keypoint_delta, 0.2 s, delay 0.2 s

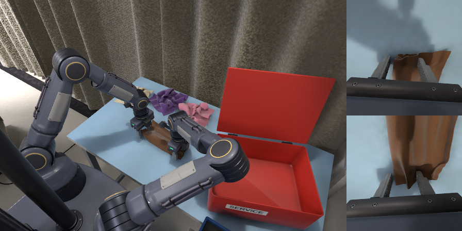R 26 849 583, 2 100 2, 54 -2 84, 51. L -143 849 710, 1 100 2, 65 -2 76, 58. Base. Camera 868, 0 72 70, 100 0 0

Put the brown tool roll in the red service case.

R500503500 L499503501 B500500500
